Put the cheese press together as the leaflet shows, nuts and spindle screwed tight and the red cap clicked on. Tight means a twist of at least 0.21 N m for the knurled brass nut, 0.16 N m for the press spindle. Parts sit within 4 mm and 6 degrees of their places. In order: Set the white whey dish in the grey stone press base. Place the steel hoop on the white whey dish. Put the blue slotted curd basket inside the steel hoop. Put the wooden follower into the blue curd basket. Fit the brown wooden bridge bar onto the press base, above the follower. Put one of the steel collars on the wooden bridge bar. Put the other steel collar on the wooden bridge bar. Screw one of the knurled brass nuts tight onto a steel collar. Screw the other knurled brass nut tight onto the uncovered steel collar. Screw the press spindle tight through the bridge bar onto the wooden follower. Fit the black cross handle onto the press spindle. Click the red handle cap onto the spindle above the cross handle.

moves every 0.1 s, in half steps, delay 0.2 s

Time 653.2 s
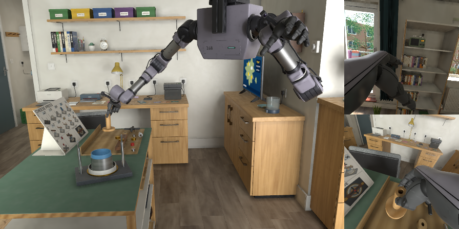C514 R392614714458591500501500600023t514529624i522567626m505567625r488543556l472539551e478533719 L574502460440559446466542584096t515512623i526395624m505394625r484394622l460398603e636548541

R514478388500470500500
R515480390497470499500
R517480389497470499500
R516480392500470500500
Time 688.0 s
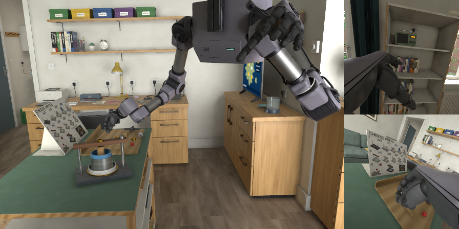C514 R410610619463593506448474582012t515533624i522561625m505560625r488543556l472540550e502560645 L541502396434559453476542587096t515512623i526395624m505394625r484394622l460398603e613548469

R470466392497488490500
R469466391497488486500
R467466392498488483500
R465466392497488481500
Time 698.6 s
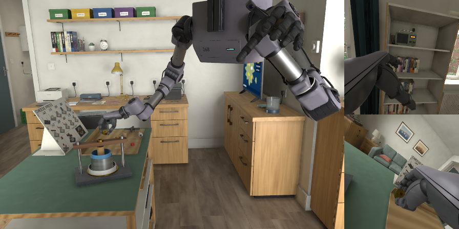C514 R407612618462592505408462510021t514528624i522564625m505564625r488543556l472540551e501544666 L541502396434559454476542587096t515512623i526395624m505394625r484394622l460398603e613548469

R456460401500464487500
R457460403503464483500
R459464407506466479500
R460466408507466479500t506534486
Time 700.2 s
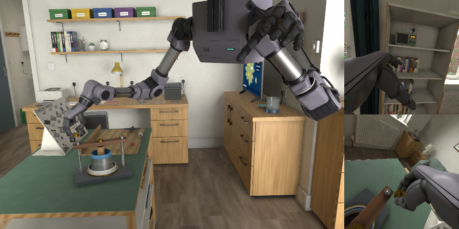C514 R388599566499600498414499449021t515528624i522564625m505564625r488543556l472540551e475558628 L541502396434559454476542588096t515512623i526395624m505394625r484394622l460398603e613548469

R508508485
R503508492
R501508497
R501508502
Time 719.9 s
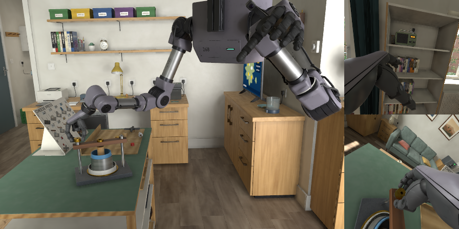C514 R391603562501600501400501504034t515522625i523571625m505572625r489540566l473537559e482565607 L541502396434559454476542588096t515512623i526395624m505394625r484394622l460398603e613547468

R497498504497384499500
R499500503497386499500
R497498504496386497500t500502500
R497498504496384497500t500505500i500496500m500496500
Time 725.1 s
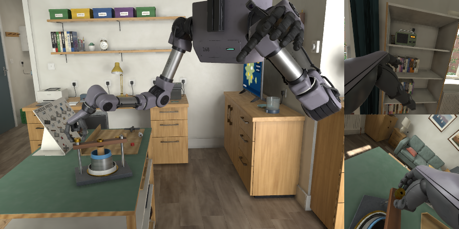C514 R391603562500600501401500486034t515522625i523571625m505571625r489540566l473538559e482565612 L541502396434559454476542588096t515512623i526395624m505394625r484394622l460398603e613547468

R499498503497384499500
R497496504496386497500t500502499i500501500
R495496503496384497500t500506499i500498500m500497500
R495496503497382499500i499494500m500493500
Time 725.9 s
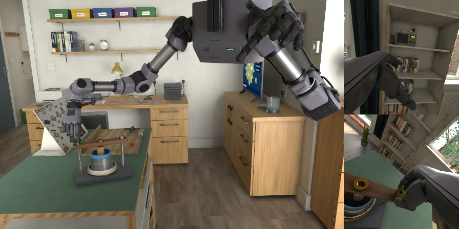C514 R391603562499600500519500402025t515527624i522567626m505567625r489540566l473538559e457547618 L541502396434559454476542587096t515512623i526395624m505394625r484394622l460398603e613548469

R500500500500532500500t503525491i499486497m500485495r500500497l500500497
R500500500501576502500t503532487i499483495m500482493r500500497
R500500500501606502500t502527489i499486496m500485494r500500497l500500498
R499500498498616501500t503529488i499484495m500483493r500500497l500500498
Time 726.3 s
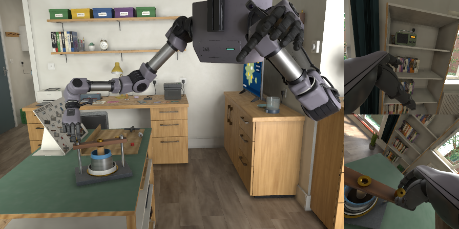C514 R391603563500600500514500401022t515529624i522567625m505567625r489540564l473538558e458547619 L541502396434559454476542588096t515512623i526395624m505394625r484394622l460398603e613548469

R499500498499616503500t503530488i499483495m500482493r500500497l500500498
R499500498499616503500t503530487r500500497l500500498
R499500498501620502500r500501497l500501498
R497500499501618502500
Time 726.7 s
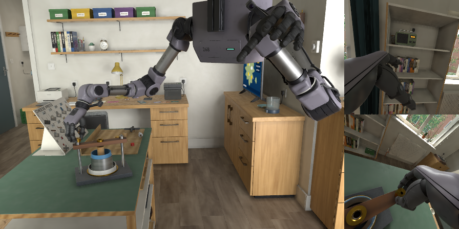C514 R392603562501600500433501425021t515530624i522566625m505567625r489540560l473538555e474558626 L541502396434559454476542588096t515512623i526395624m505394625r484394622l460398603e613548469

R497500499503618501500r500501498l500501498
R497500499503618501500
R497500499503618501500
R498500501503618501500i499485495m500483493r500502499l500501499
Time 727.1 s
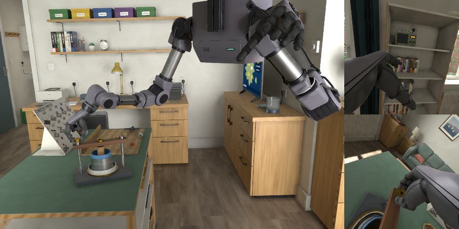C514 R391603561501600499400501499021t515530624i522566625m505567625r488541557l473539552e482565606 L541502396434559454476542587096t515512623i526395624m505394625r484394622l460398603e613548469

R498500501503618501500
R498500501502616499500t504529488
R498500501502616499500
R498500501502618499500
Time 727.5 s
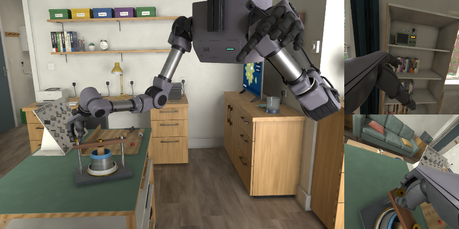C514 R391603561500600499425501566021t515530624i522566625m505567625r488543556l472540551e479562590 L541502396434559453476542587096t515512623i526395624m505394625r484394622l460398603e613548469

R499498503502606499500
R499498503500590500500
R499500503500574500500
R501500502500562500500t503528489i499486495m500484493
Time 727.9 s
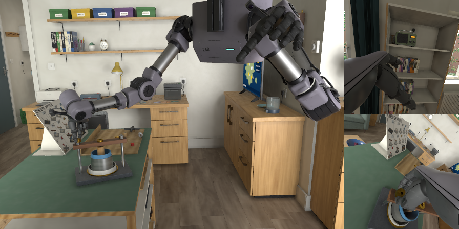C514 R390603561500600500494500600021t515530624i522565625m505567625r488543555l472540551e464548573 L541502396434559454476542587096t515512623i526395624m505394625r484394622l460398603e613548469

R501498502499536498500t502520493i499490497m500488495
R502498499499512498500
Rt502522492i499489497m500487495
Rt503527490i499487496m500486494
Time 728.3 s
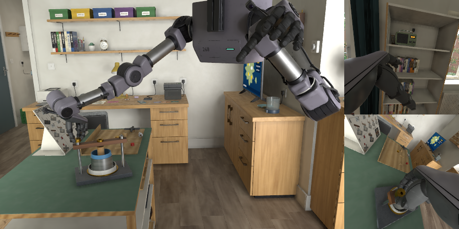C514 R390603562500600500536500593021t515530624i522566625m505566625r488543555l472540551e454532566 L541502396434559454476542587096t515512623i526395624m505394625r484394622l460398603e613548469

Rt501519494i499491497m500490496
R500500500500496500500t500504499i500498499m500498499
Rt500499500i500501500m500501500
R502500499500494500500
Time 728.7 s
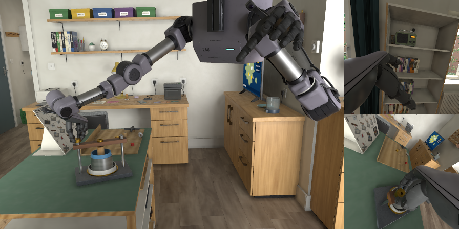C514 R390603562500600500537500593022t515529624i522566625m505567625r488543555l472540551e453531565 L541502396434559454476542588096t515512623i526395624m505394625r484394622l460398603e613548469

R499500498500486500500t500499500i500501500m500501500
R499500498500458500500
R501500497500434500500t500497500i500503500m500503500
R504502500500418500500t500496500i500504500m500504500
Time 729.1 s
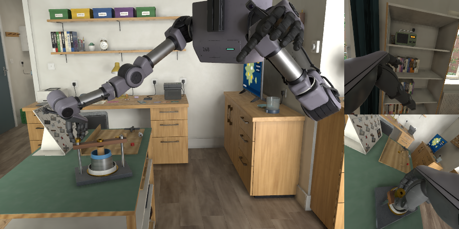C514 R390603562500600500529500596026t515527624i522568625m505569626r488543555l472540551e455534566 L541502396434559454476542588096t515512623i526395624m505394625r484394622l460398603e613548469

R504502498500400500500i500502500
R502502499500390500500t500498500m500500499r500498504l500499503
R504502500500386500500r500497506l501498505
R503500501501382502500m500499500r500497507l501498506
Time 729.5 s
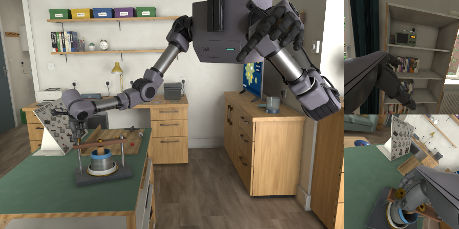C514 R390603561501600500468501595033t515523624i523571625m505573626r488543556l472540551e468551576 L541502396434559454476542588096t515512623i526395624m505394625r484394622l460398603e613548468

R503500501499384503500r500499506l500499505
R503500501498382501500
R502500504498384501500
R501500502498382501500r500500501l500500501
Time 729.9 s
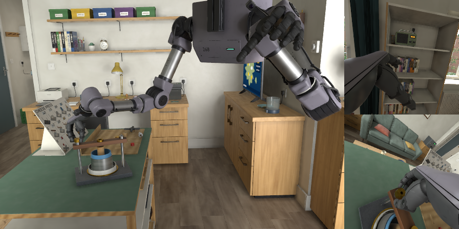C514 R391603561500600501409500542033t515523624i523571625m505572625r489540564l473538558e481564593 L541502396434559454476542588096t515512623i526395624m505394625r484394622l460398603e613547468

R501500502497384499500r500500501
R499498503497382499500
R500498504497384499500
R500498504497386499500
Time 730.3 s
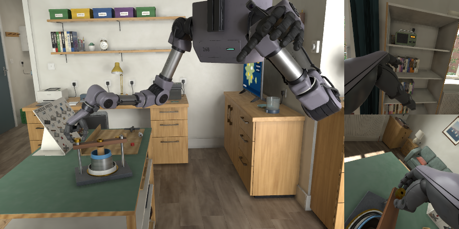C514 R391603562500600501408501462033t515523624i523571625m505572625r489540566l473538559e481564616 L541502396434559454476542588096t515512623i526395624m505394625r484394622l460398603e613547468

R497498504497386499500
R495496504496384497500t500502500i500498500m500497500
R496498502498382496500t500504500i500496500m500495500
R496496500496400497500i500496500m500495500
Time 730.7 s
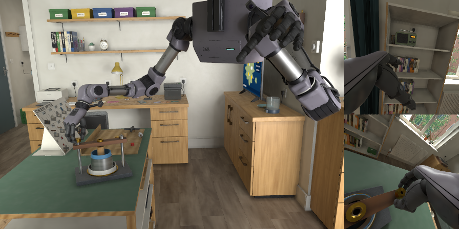C514 R391603563499600502464501407033t515523624i523571625m505572626r489540566l473538559e469554628 L541502396434559454476542588096t515512623i526395624m505394625r484394622l460398603e613548469

R499496498496438497500t500503500i500501500m500500499
R501498502499474498500t500503500i500502500
Ri500497499m500497499
R500500500502520499500t501515496i499490498m500489498r500500498l500500498
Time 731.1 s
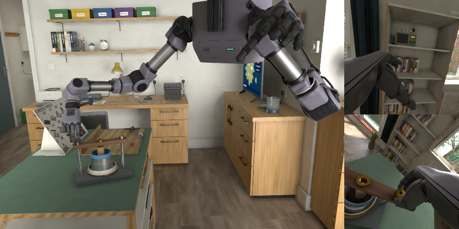C514 R391603563500600500521500402027t515527624i522569625m505568625r489540566l473538559e457547618 L541502396434559454476542587096t515512623i526395624m505394625r484394622l460398603e613548469

R500500500502562499500t502526490i499484496m500484495r500500497
R502502499500600500500t503532486i499483495m500483493r500500497l500500497
R502500499498616501500r500500497
R501500497499616503500t504531487i499483495m500482493r500500497l500500498
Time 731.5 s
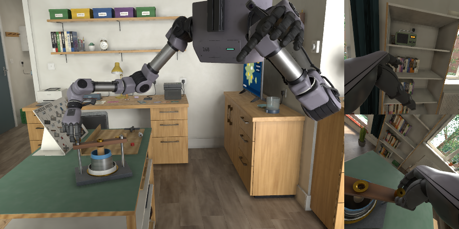C514 R391603562500600501494501400021t515530624i522566625m505567625r489540564l473538558e459548621 L541502396434559454476542588096t515512623i526395624m505394625r484394622l460398603e613548469

R501500497499616503500r500500497l500500498
R499500498501620502500r500500497l500500498
R499500498501618502500
R498500496501620502500r500501498l500501498
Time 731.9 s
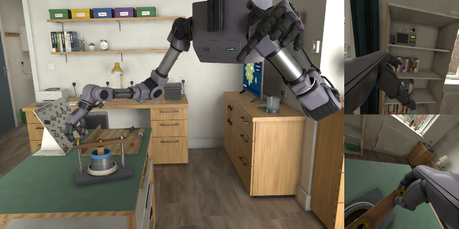C514 R391603562501600500418501443021t515530624i522566625m505566625r489540559l473538554e477560624 L541502396434559454476542588096t515512623i526395624m505394625r484394622l460398603e613548469

R497500499503618501500t503530488i499484495r500501498l500501498
R497500499503618501500
R497500499503618501500t503529488i499485495m500484493r500501499l500501499
R497500499503618501500t503528488i499486495l500501499
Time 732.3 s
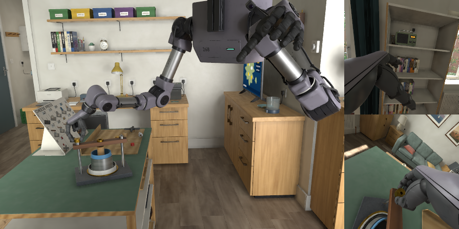C514 R391603561500600499403501524021t515529624i522565625m505566625r488541557l473539552e482565602 L541502396434559453476542587096t515512623i526395624m505394625r484394622l460398603e613548469

R497500499502618499500t503528489r500502499
R498500501502620499500i499487496l500501499
R498500501502620499500t504530488i499486496
R500500500502610499500
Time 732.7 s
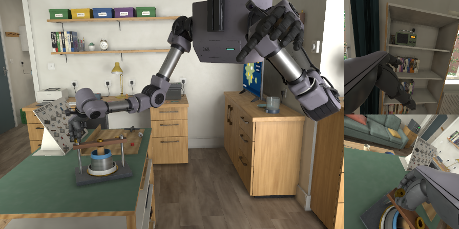C514 R390603561500600499451501587021t514529624i522565625m505566625r488543556l472540551e473557582 L541502396434559453476542587096t515512623i526395624m505394625r484394622l460398603e613548469

R500500500502592499500
R500500500501576497500
R500500500501568497500
R500500500499546498500
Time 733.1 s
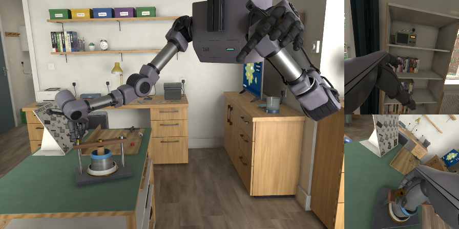C514 R390603562499600500510500599021t514529624i522565625m505566625r488543556l472540551e463545572 L541502396434559454476542587096t515512623i526395624m505394625r484394622l460398603e613548469

Rt505528489i499487496
R502500499t505527490m500484493
R502500499500500500500t504524491i499489496m500486494
Rt503521493i499490497m500488495
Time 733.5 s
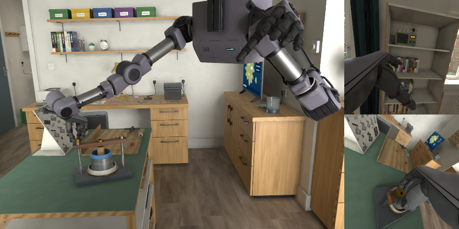C514 R390603562500600500536500593021t515529624i522565625m505566625r488543556l472540551e453530565 L541502396434559454476542588096t515512623i526395624m505394625r484394622l460398603e613548469

Rt502517495i499492498m500490496
R500500500500498500500t501507498i500497499m500496498
Rt500500499i500499500m500499500
R500500500500496500500t500499500i500501500m500501500
R499500498500492500500
